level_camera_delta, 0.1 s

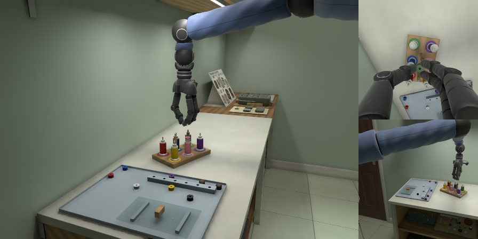R 18 293 1086, -1 100 0, 74 1 -67, 8, tips 0 -16 176, 15 15 178, -15 15 178. Base. Camera 450, 0 26 97, 100 1 0

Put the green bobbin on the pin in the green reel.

R512503538501493500492t500505498i500497499m500496498 B500500500
